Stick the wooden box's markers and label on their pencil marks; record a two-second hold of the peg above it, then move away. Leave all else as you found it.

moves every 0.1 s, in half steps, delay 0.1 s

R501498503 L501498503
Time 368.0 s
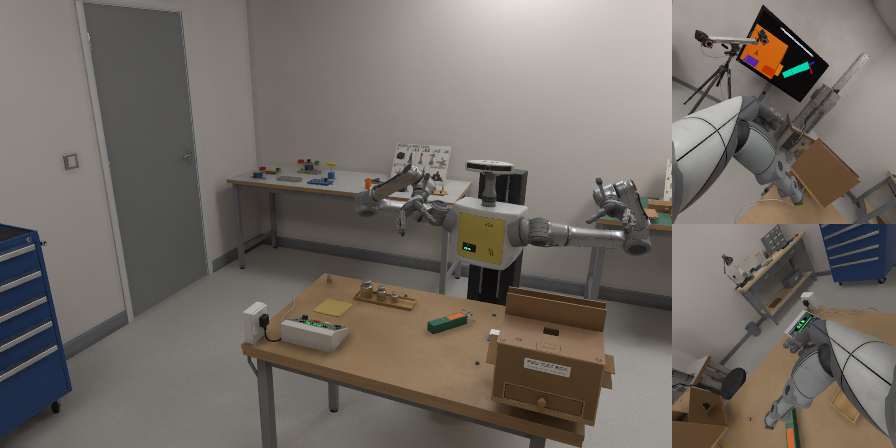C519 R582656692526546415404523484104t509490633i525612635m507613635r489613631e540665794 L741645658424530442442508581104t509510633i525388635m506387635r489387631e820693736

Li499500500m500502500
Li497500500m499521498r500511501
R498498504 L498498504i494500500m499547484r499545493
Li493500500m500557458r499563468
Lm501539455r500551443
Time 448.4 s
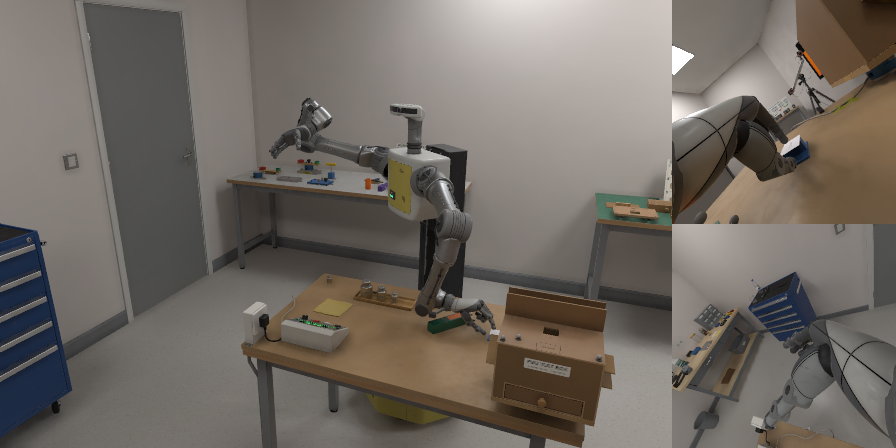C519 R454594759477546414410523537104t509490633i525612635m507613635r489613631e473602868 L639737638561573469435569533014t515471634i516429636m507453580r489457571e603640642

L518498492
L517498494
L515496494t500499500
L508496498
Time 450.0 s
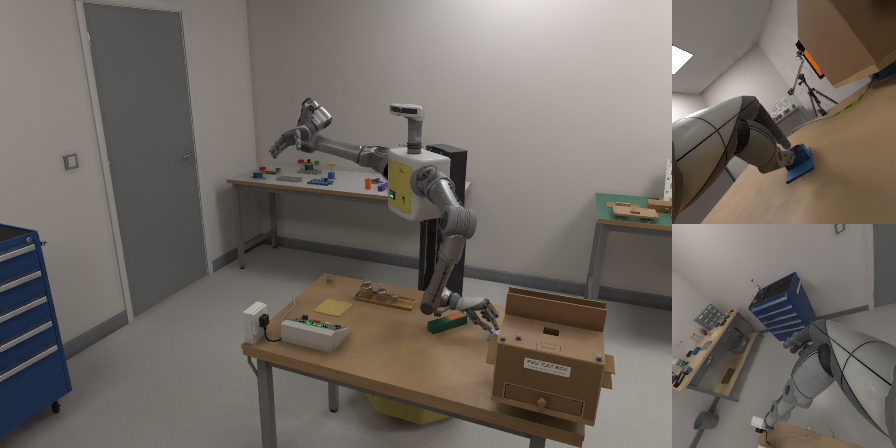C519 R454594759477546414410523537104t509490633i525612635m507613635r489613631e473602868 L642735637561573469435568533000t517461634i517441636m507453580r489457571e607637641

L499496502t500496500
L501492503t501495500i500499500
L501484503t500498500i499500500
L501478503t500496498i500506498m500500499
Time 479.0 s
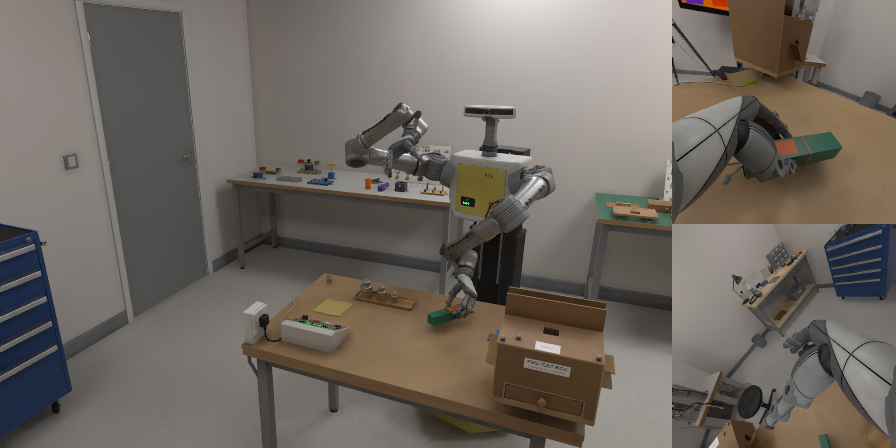C519 R566594671522546414403523488104t509490633i525612635m507613635r489613631e529602775 L611729660440574469454500589030t515474634i525428635m507427635r489427631e651631649

Lt503469490
Lt503469490
Rt500503501i500503499m500501500 Lt503469490
Rt503523505i501514494m500509499r500503499 Lt503469490
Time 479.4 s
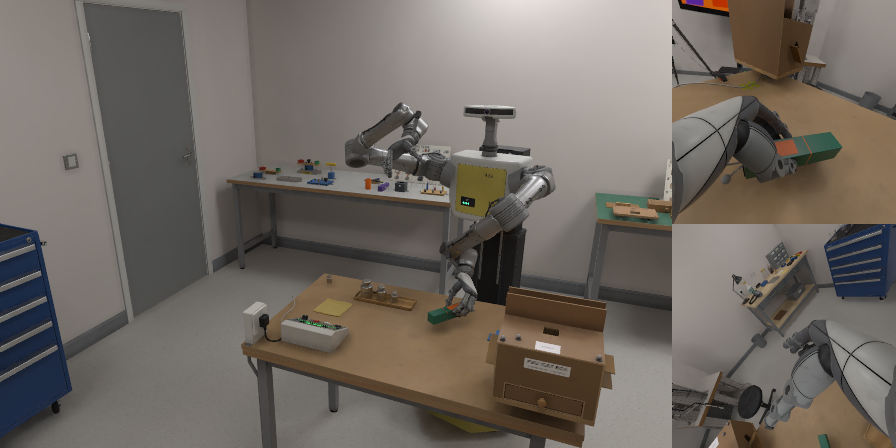C519 R566594671522546414403523488104t509490633i525612635m507613635r489613631e529602775 L611728660440574469454500589030t515474634i525428635m506427635r489427631e651631648

Rt510562501i503529483m499524495r498515495 Lt503469490
Rt516591482i503534475m499539485r495528488 Lt503469490
Rt516583468i503529474m498535482r494534479 Lt503469490
Rt512554466i502515485m499524483r495521485 Lt503469490
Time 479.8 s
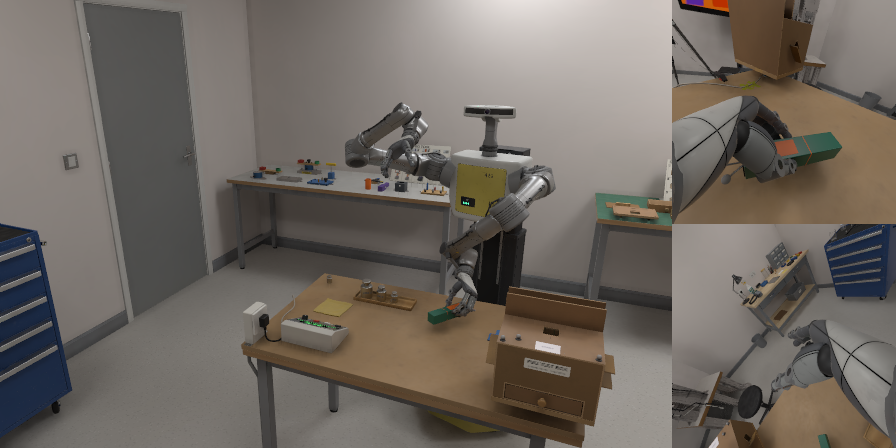C519 R566594671522546414403523488072t518551635i527639621m506640629r486630626e529602775 L611728660440574469454500589030t515474634i525428635m506427635r489427631e651631649

Rm499512489r497511491 Lt503469490
Rt502508491i499499501m500504495r499503497 Lt503469490
Rt499495500i493478517m499477516r500491507 Lt503469490
Rt496478500i489445528m499425522r503446521 Lt503469490
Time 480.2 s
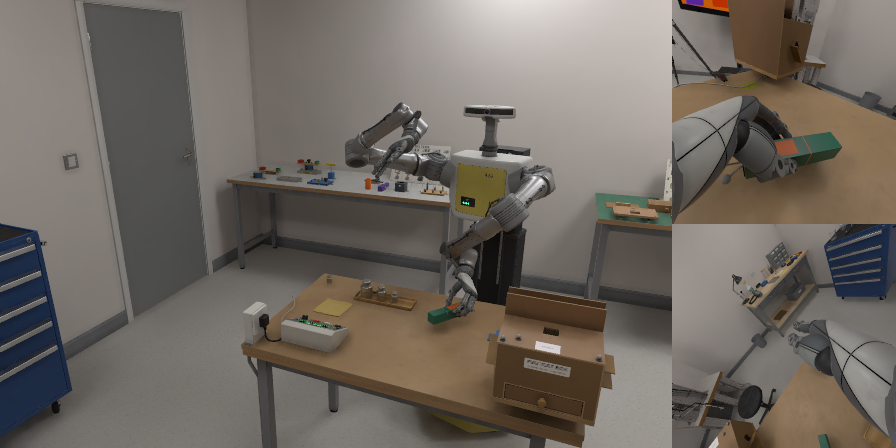C519 R566594671522546414403523488037t530604602i528650610m505664612r481653610e529602775 L611728660440574469454500589030t515474634i525428635m506427635r489427631e651631649

Rt494458492i492418520m501394486r506404498 Lt503469490
Rt494456484i497435506m503417454r507410456 Lt502469490
Rt497472483i502458497m502464455r505453443 Lt502469490
Rt499487488i502481496r502490465 Lt502469490
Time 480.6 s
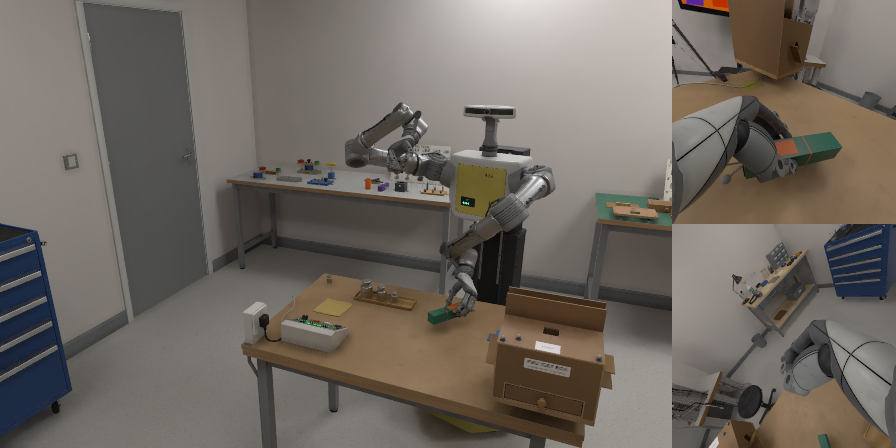C519 R566594671522546414403523488000t524561599i517573639m505554605r487553607e529602775 L611728660440574469454500589030t515474634i525428635m506427635r489427631e651631649

Ri500493498 Lt502469490
Rt500497498m500500494 Lt502469490
R496512500502502501500i500498500r500500499 L506482494500498500500t502469490
R479536497504506505500i500498500 L510454485500494500500t502469490
